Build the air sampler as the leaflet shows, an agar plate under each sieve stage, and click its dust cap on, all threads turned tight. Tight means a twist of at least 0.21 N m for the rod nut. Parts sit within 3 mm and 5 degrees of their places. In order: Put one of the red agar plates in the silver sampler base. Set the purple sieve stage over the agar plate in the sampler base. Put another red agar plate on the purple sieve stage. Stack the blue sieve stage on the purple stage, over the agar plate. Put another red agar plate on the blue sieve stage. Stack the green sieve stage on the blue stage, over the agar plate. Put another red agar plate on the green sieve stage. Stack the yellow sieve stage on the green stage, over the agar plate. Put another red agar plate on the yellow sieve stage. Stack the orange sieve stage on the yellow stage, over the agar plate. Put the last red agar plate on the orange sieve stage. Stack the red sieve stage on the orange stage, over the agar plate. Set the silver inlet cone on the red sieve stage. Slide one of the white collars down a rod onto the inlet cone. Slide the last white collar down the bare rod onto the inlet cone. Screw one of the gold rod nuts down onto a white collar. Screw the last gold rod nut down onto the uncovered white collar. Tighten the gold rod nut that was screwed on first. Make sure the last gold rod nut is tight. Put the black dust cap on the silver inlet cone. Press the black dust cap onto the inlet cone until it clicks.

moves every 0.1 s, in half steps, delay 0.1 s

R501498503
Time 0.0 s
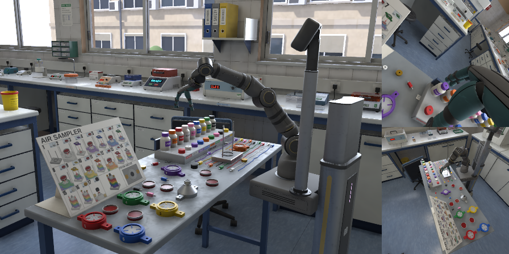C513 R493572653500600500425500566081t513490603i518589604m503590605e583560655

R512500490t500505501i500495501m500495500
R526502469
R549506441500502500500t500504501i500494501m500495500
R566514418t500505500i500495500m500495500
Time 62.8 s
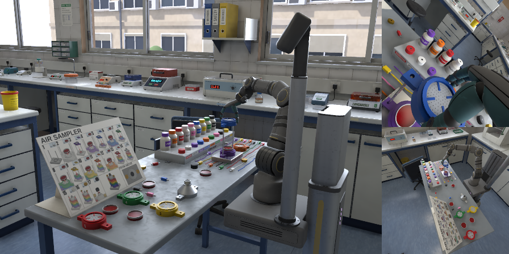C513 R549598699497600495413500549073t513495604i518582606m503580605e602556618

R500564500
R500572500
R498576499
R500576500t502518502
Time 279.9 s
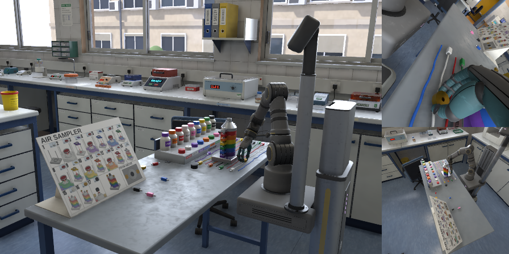C513 R570644687500600500428500431021t513523604i518556606m503557605e593552643

R497424501500498500500
R494388500500496500500t501518495
R489362502500494500500t501519494i500487496
R480348501500494500500
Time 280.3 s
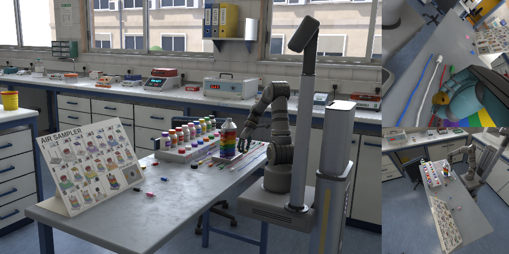C513 R569629687500600501429501430021t513523605i517556605m503557605e594551638

R469348504498494499500
R456350503498494499500
R436362507498494499500
R413374507499494502500
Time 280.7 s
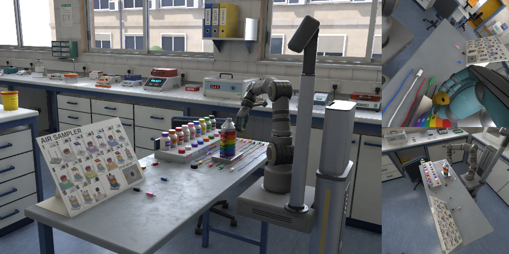C513 R562599687501600501432501427021t512523604i518555605m503557605e594549633

R390406509499494502500
R373444509499494502500
R388490509
R430532506
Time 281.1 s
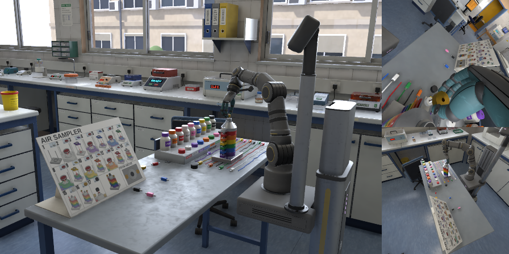C513 R544586689501600501434501425021t512523604i518555605m503557605e590551639

R471546502500498500500
R493532502
R500512500
hold
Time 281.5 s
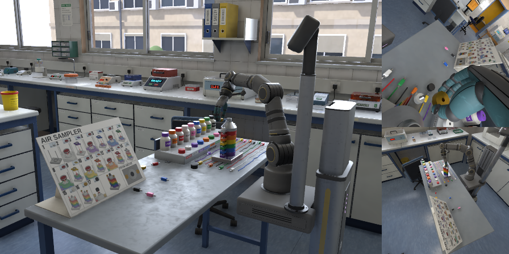C513 R538592689501600500435501424021t512523604i518555605m503557605e587553642

hold
R499500502t503519494m501492497
R503500497
R512502490
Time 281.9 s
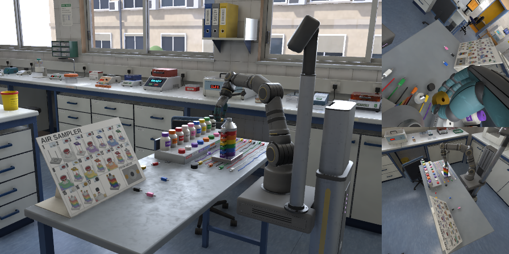C513 R538593689501600501435501424021t513523604i518555605m504557605e587553641

R518502485
R521504484
R515506488
R509508493
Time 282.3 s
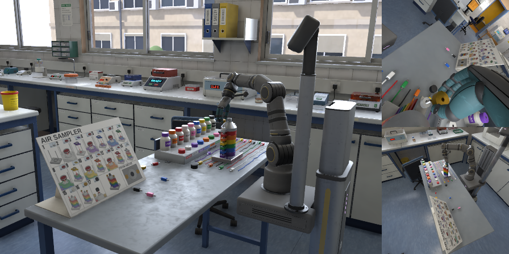C513 R541593687500600501435501424021t513523605i518555605m504557605e588551639

R503510497
R503510499
R500512500
R500512500
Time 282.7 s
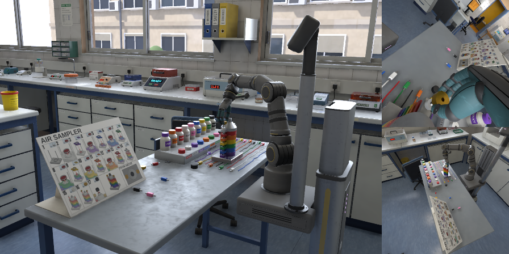C513 R542595686501600501435501424021t513523605i518555605m504557605e589551637

hold
R500504500
hold
hold
hold
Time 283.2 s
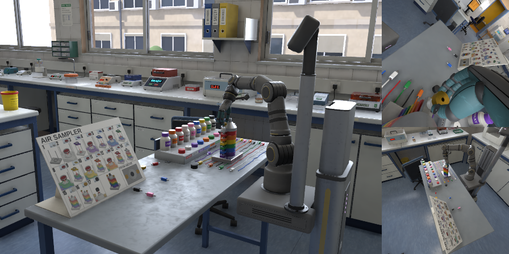C513 R542597686501600501435501424021t513523605i518555605m504557605e589551637

R499502502
R499506502
R499508502
R500508500
R500506500
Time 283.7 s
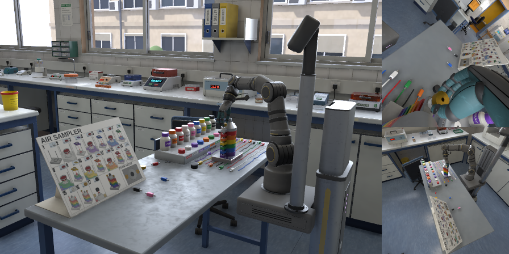C513 R542598686501600501435501424021t513523605i518555605m504557605e589551637

hold
hold
R500502500500548500500
R498502499500596500500
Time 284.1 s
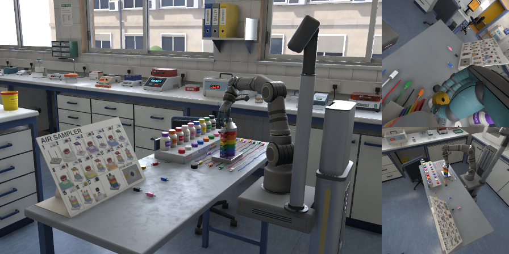C513 R542598686500600501434501425021t513522605i518555605m504556605e589551637

R498502499500630500500
R497502501500638500500
R497502501500640500500
R497502501500640500500e525508384
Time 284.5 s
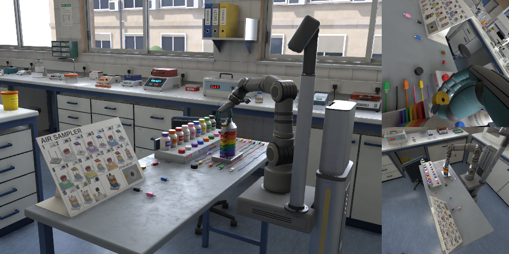C513 R542598686501600500400501492021t513522605i518555605m504556605e596548621

R497502501500638500500
R497502503500638500500
R497502503502638501500e453526413
R497502503502638501500
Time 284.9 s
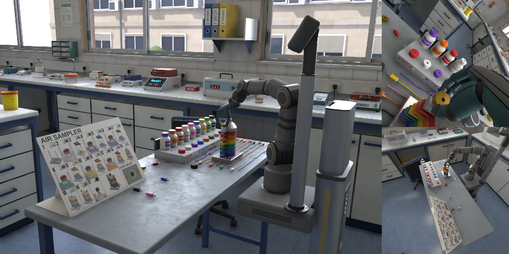C513 R541598686501600499430501571021t512523604i519555605m504557605e598550602

R499502504500638500500
R499502504500640500500e381536470
R501502504501640498500
R501502504501640498500e363548521
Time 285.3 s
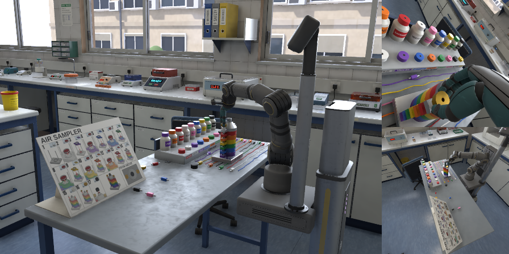C513 R541598686499600500519501598021t512523604i519555605m504557605e576557592

R501502504500638500500
R501502504500638500500
R503502503500638500500
R503502503498632499500
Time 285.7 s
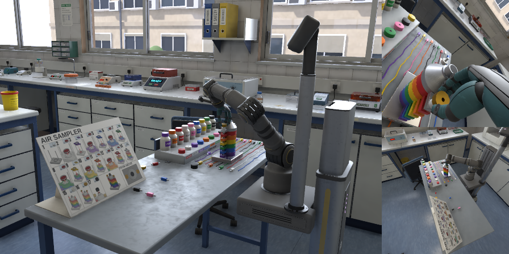C513 R541598687500600500581500558021t512523604i519555605m504557605e559564598

R501502503498590499500t504519494
R501502503498544499500
hold
hold
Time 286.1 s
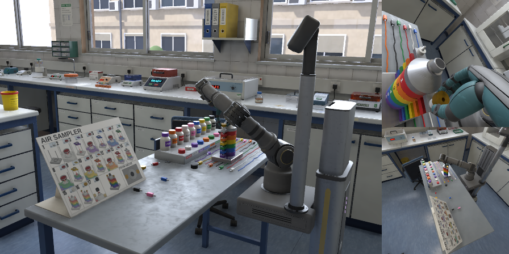C513 R541598687501600500599500511021t513523604i519555605m504557605e547571612

hold
Rt502510498i499494499m500496499
R499498502501492503500t499500500i500499500m500499500
R500496500501452503500t500499500i500501500m500501500
R498492499500408500500t500498500i500501500m500502500
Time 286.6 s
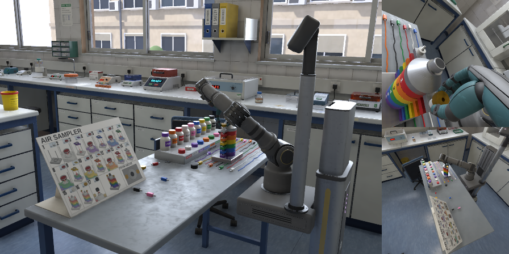C513 R541598687500600500598500518023t513521605i519557606m504558605e548570610

R499492497501376498500t500498500i500502500m500502500
R501494498501366498500t500498500i500502500m500502500e607446411
R501498498500364500500t500494499i500507499m500507499
R500500500500364500500t500494500i499507499
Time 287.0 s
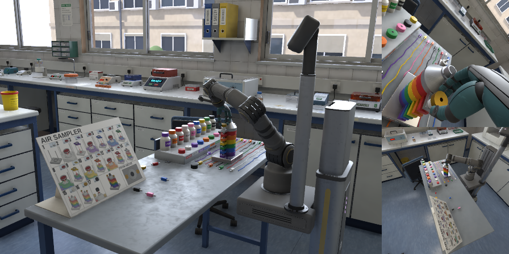C513 R541597686500600500556500583031t513518605i519561606m504562605e566561595

R502502501500364500500i499504500m500503500e630458475
R501502503500366500500
R501502503500366500500
R501502503500366500500
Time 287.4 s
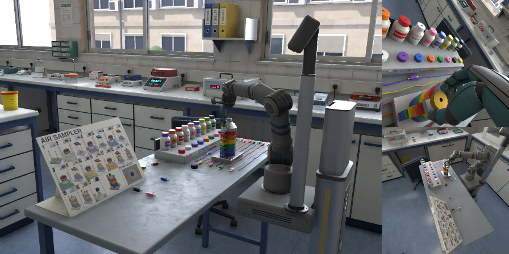C513 R541597686500600500475500597039t513514605i518565606m504565605e589553593

R501502503500366500500
R501502503500368500500e547478575
R501502503502366501500
R501500503502366501500
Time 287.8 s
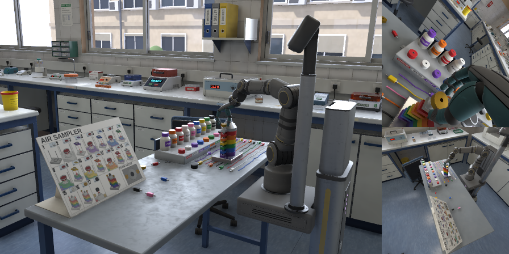C513 R541597686500600499412500547039t513514605i518565606m504565605e600549606

R499498502502364501500
R499500504500366500500
R501500503500366500500
R501502503499366502500
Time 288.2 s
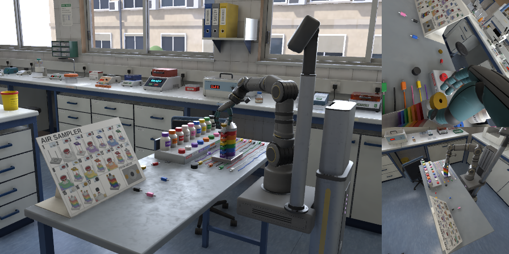C513 R541597686500600500403500475039t513514605i518565606m504565605e596548621

R502504501499366502500
R501508503500374500500
R501506503500414500500
R500502500498458499500
